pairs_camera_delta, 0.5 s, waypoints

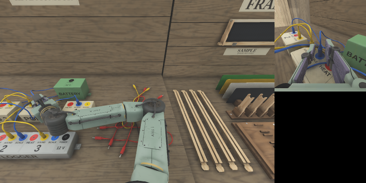R -474 47 579, -77 -28 58, 63 -52 58, 26. Base. Head 0 40. Camera 502, 0 -77 -64

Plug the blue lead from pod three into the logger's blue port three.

position x=+51 y=-24 z=-49 rotation rx=-7.0 ry=-0.2 rz=+0.9 grip=-6 | base forward=+0 left=+0 turn_left=+0.0
